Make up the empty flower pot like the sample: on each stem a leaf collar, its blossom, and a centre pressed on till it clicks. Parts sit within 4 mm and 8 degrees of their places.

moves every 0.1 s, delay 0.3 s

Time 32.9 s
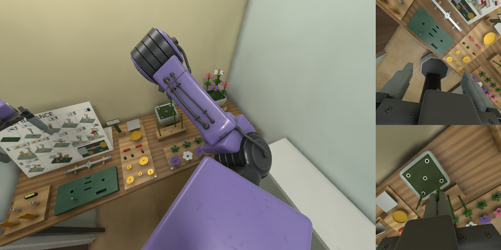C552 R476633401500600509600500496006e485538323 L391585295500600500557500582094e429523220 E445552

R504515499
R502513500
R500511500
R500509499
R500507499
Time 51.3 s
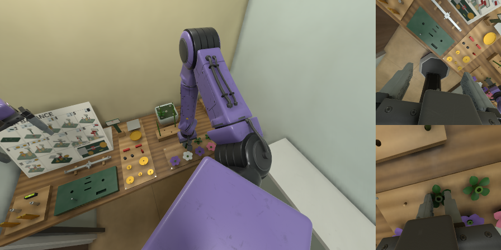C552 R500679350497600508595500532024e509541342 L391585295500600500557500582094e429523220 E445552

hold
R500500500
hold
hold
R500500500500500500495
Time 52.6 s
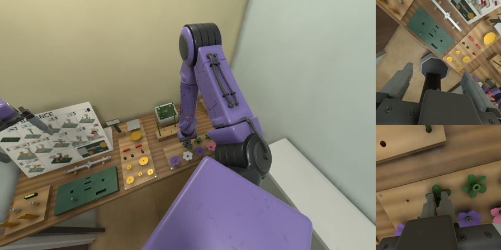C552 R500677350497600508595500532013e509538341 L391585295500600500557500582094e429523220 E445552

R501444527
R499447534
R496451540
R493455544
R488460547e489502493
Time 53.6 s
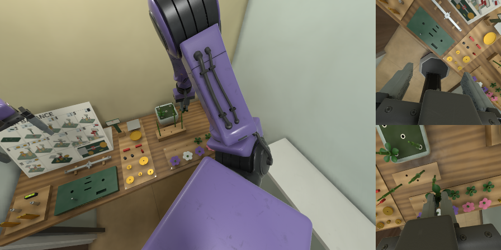C552 R495630379497600508595500532013e500517313 L391585295500600500557500582094e429523220 E445552

R468502532
R478508520
R488508509
hold
hold
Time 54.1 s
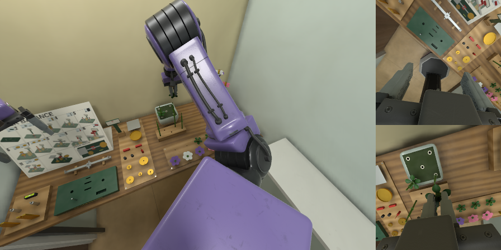C552 R481624398498600507595500532013e495527322 L391585295500600500557500582094e429523220 E445552

hold
hold
R500511499
R501521499
R501528499
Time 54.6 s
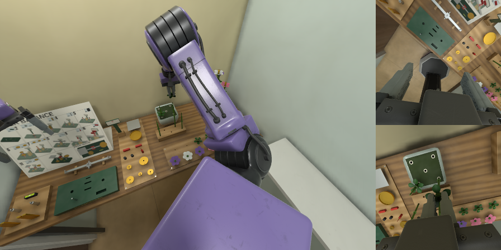C552 R478626400497600508595500532013e494530325 L391585295500600500557500582094e429523220 E445552

R500528500
R500526499
R500524499
R500520499
R500516500
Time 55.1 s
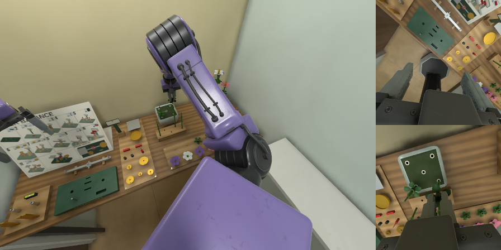C552 R478637400497600508595500532013e493533327 L391585295500600500557500582094e429523220 E445552

R500509500
hold
hold
hold
hold
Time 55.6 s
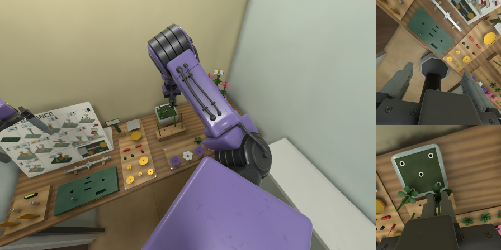C552 R478644400497600508595500532013e492538330 L391585295500600500557500582094e429523220 E445552

hold
R500510500
R500521500
R500527500
R499525500e495516506
R500518500
R500510500
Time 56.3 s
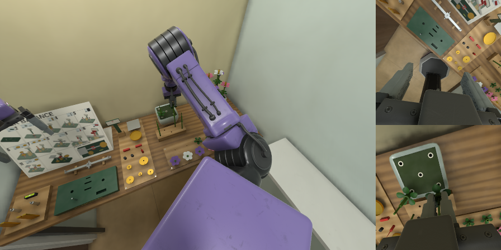C552 R478646400497600508595500532013e492540332 L391585295500600500557500582094e429523220 E445552

R500504499
hold
hold
hold
R500501500500500500510
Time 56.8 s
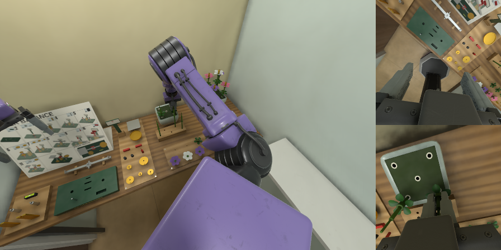C552 R478655400497600508595500532013e490545333 L391585295500600500557500582094e429523220 E445552

R500501500500500500508
hold
hold
R500498500
R500491500
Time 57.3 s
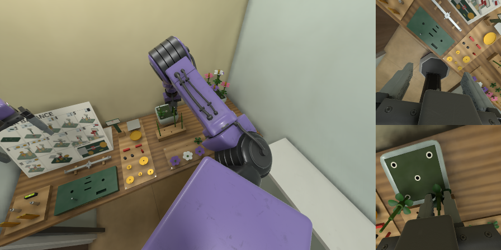C552 R478656400497600508595500532022e490545334 L391585295500600500557500582094e429523220 E445552

R500482500
R500467500
R500455499
R501447495500502500500
R502448489500503500540
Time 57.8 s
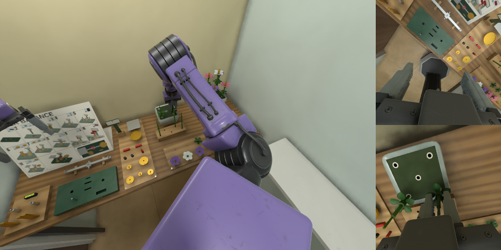C552 R478653400497600508595500532021e491543333 L391585295500600500557500582094e429523220 E445552

R502457475499506499540e499469468
R503470460499508499527e495471461
R504486448499510499500e493474456
R505498442499512500500e494479457
R505508440499513500500
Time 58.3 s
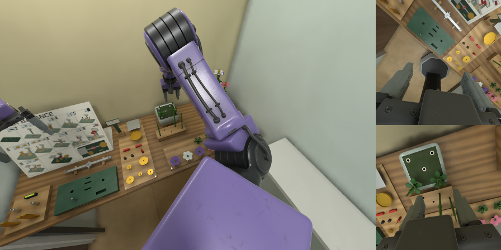C552 R478631396497600509596501529061e493529323 L391585295500600500557500582094e429523220 E445552

R505515441499514500500
R505521443499514500500
R506525444499515499500e498493477
R505528446500515499500
R505531447500514500500e500497491
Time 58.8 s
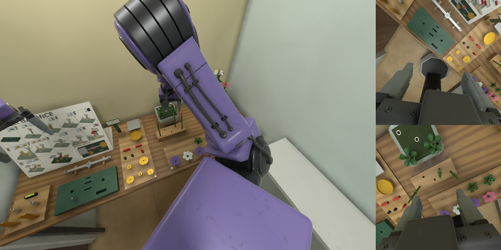C552 R480629373498600509599501512068e490519303 L391585295500600500557500582094e429523220 E445552

R505533450500514500500e500500500
R504536451499514500500e498504508
R504540455499513500500e494510516
R504543459499512500500
R503547465499511500500
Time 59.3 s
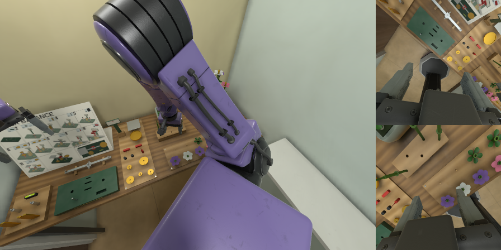C552 R483643345501600509599500486068e489518296 L391585295500600500557500582094e429523220 E445552

R502547472500509500500
R501541483500506501500
R501530491500503501500
R501516497e507516527
Re504507512
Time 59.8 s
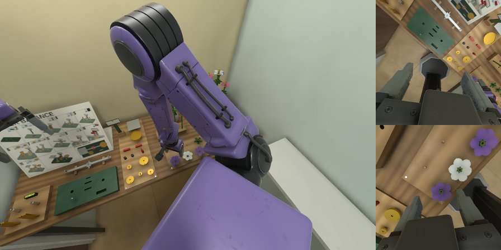C552 R485664327504600508594499467068e486527311 L391585295500600500557500582094e429523220 E445552

R500500499
hold
hold
R499509500500501500500
R498518499500502500500
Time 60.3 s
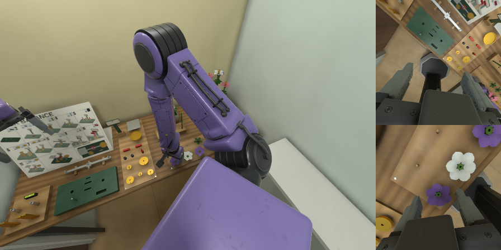C552 R485672324503600508593500464068e488534322 L391585295500600500557500582094e429523220 E445552

R498521498
R498517499
R499510500
R500505499
hold
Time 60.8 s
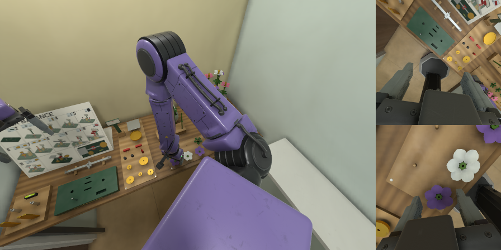C552 R484678324503600508593500463068e487539326 L391585295500600500557500582094e429523220 E445552

hold
hold
R500500500500500500480
hold
R500500500
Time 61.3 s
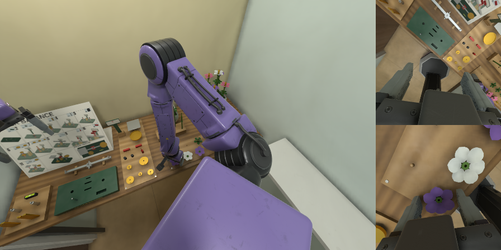C552 R484681324503600508593500463068e487542329 L391585295500600500557500582094e429523220 E445552

hold
hold
R500500500500500500494
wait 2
R500491500
R500482501
R500473507
R501468515
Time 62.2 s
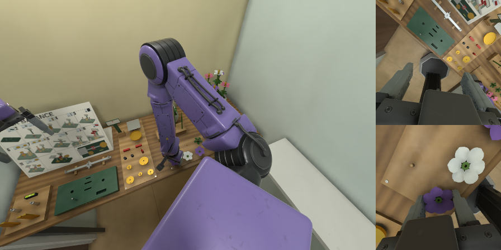C552 R484681324503600508593500463053e487542329 L391585295500600500557500582094e429523220 E445552

R501463527
R500461538
R498460546
R495461548
R493462549500501499500
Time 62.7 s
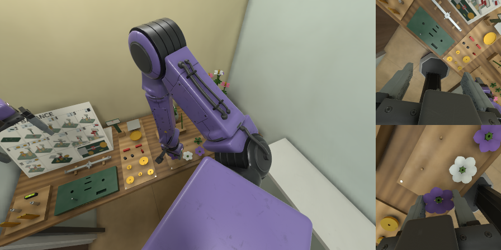C552 R484670327503600508593500463053e487530317 L391585295500600500557500582094e429523220 E445552

R490463549e501496491
R488464549e503498500
R486465549500501500500e502500505
R483466549
R480467548
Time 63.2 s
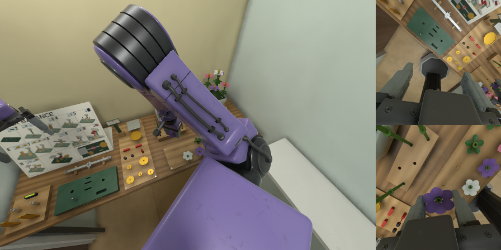C552 R482649351503600508592500462053e483525301 L391585295500600500557500582094e429523220 E445552

R477468547
R475470547
R472473546
R470477544501501500500
R474487534
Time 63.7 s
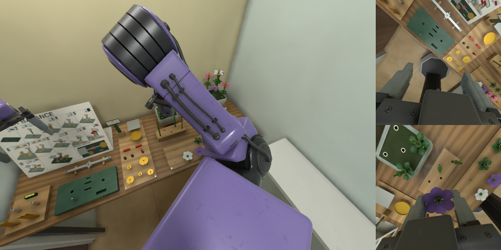C552 R474635372503600507592500461053e484526306 L391585295500600500557500582094e429523220 E445552

R481497523
R489502511
hold
hold
hold
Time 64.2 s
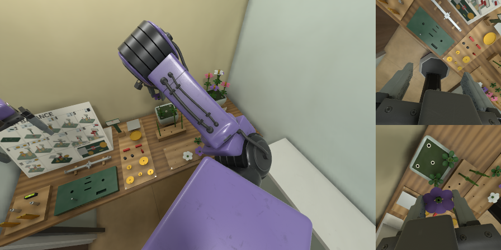C552 R462624391504600507592499460053e483533316 L391585295500600500557500582094e429523220 E445552

hold
R500511499
R500521499e494510503
R501527499e493513504
R500526500e494513504
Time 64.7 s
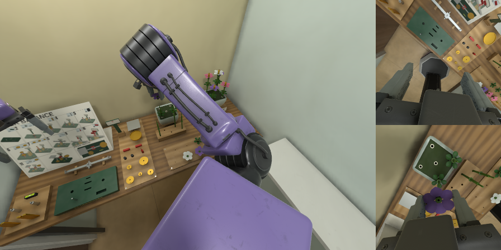C552 R460625393504600508592500460053e483534317 L391585295500600500557500582094e429523220 E445552

R500522499
R500517499
R500511500
R501507500
R500504500
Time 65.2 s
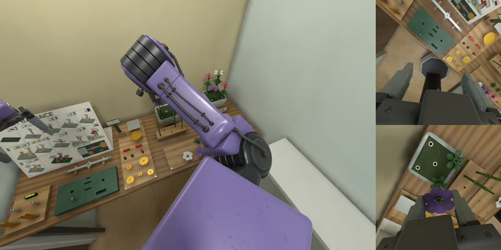C552 R460636392504600508592500460053e480540319 L391585295500600500557500582094e429523220 E445552

hold
hold
hold
R500505500
R500511500
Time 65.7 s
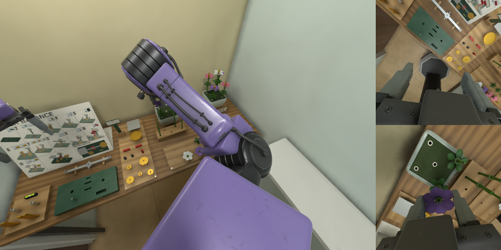C552 R460639392504600508592500460053e480541320 L391585295500600500557500582094e429523220 E445552

R500513500
R500511500
R500506500
hold
hold
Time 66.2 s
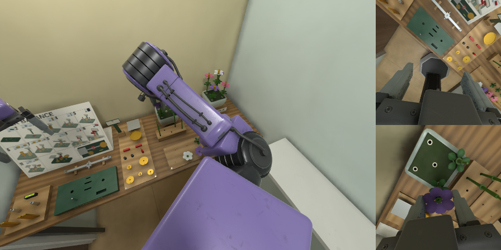C552 R460643393504600508592500460053e479543320 L391585295500600500557500582094e429523220 E445552

hold
hold
R500500500500500500510
R500500500500500500508
R500500500
hold
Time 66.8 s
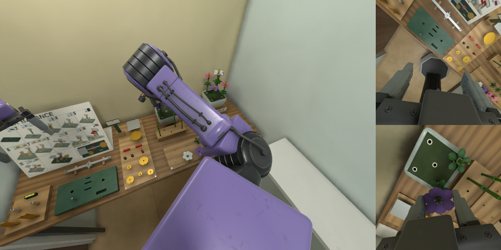C552 R460644393504600508592500460053e479544321 L391585295500600500557500582094e429523220 E445552

R500499500
R500491500
R501481499
R504469495
R509463488500501500507
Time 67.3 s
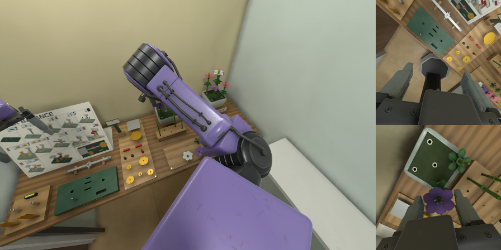C552 R460644393504600508592500460061e479544321 L391585295500600500557500582094e429523220 E445552

R520469476500502500500
R532482465500502500500e507468469
R541497459499503500500e507472470
R546508458499504500500
R548517460499504499500
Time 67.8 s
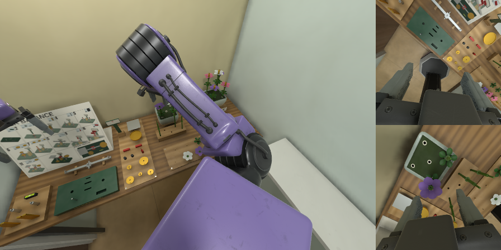C552 R465631387503600508591500459068e482534315 L391585295500600500557500582094e429523220 E445552

R548522462499504499500
R549525465499504499500
R549526467500505500500
R550528469500505500500
R550529471500504500500e522496524
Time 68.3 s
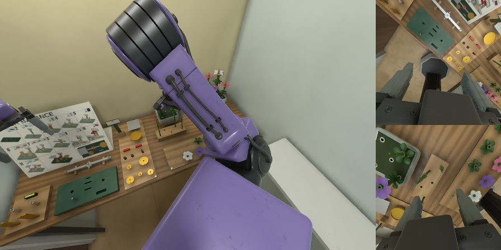C552 R484635370504600508589500454068e486523305 L391585295500600500557500582094e429523220 E445552

R550531474500504499500e529499534
R550532477500504499500
R550534479500504499500
R550535481500504500500
R549537484500504500500
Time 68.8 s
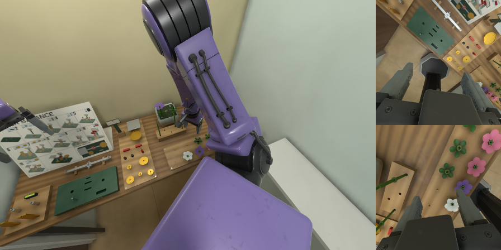C552 R510650355504600508585501448068e497519314 L391585295500600500557500582094e429523220 E445552

R546538486
R535534490500502499500
R522526493
R510514498
R503505499
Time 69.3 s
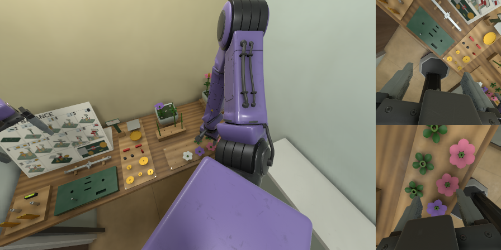C552 R532667347504600507582500443068e531527338 L391585295500600500557500582094e429523220 E445552

R501501500
hold
hold
R500508500500501500500
R499517500
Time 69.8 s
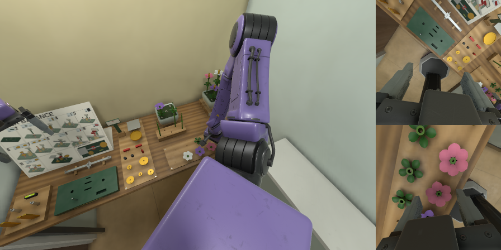C552 R536673346505600507582500442068e541534343 L391585295500600500557500582094e429523220 E445552

R498520500500501500500
R499517500500501500500
R500510500
R500505499
hold
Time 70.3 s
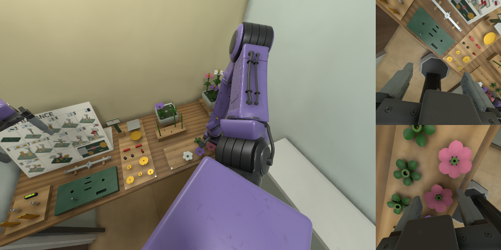C552 R536678346505600507581500442068e543540346 L391585295500600500557500582094e429523220 E445552

hold
hold
R500500500500500500480
hold
R500500500
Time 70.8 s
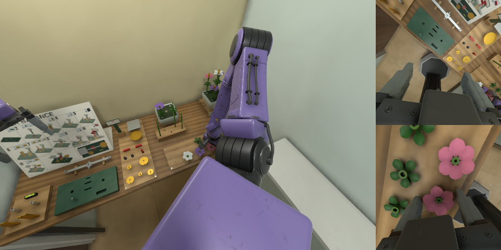C552 R536681346505600507581500441068e544543347 L391585295500600500557500582094e429523220 E445552

hold
hold
R500500500500500500494
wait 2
R500492500
R499484501
R497475505
R495470511
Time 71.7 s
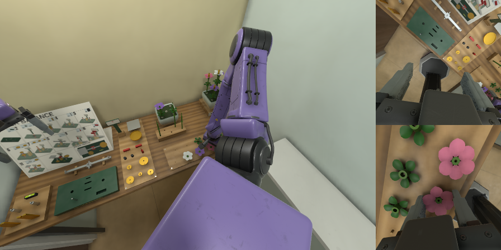C552 R536681346505600507581500441053e544543347 L391585295500600500557500582094e429523220 E445552

R489466522
R484463532
R478463538
R474464538
R471466538500501500500
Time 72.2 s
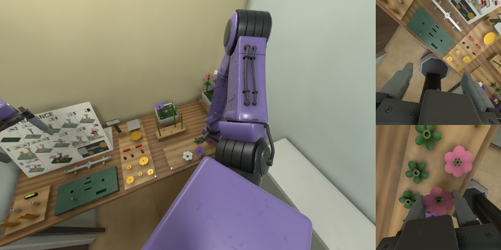C552 R534669350505600507581500441053e534531341 L391585295500600500557500582094e429523220 E445552

R470466537
R469467537
R468468536
R466469535
R464469534
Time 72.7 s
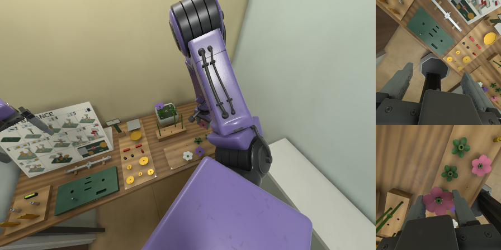C552 R522652368506600507580500440053e504524326 L391585295500600500557500582094e429523220 E445552

R462470533
R461471532
R459472530500501501500
R457473529e489511501
R455476527
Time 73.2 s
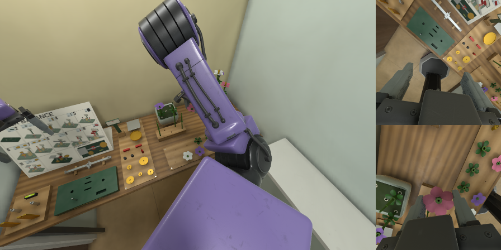C552 R506637384506600507580500440053e493526319 L391585295500600500557500582094e429523220 E445552

R456481524
R464491517
R475499511
R487503505
hold
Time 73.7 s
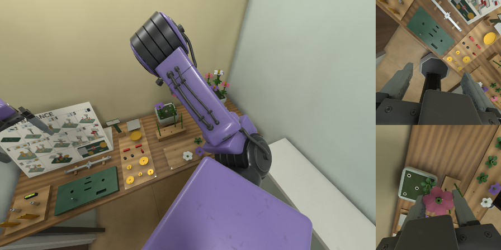C552 R485625397505600506580500439053e488531320 L391585295500600500557500582094e429523220 E445552

hold
hold
hold
R500510500
R501520500
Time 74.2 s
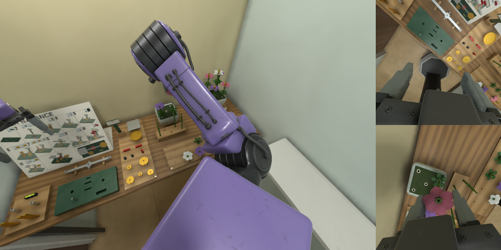C552 R478625400505600507580500440053e487534322 L391585295500600500557500582094e429523220 E445552

R501527499
R501526500
R500522500
R500516499
R500511499
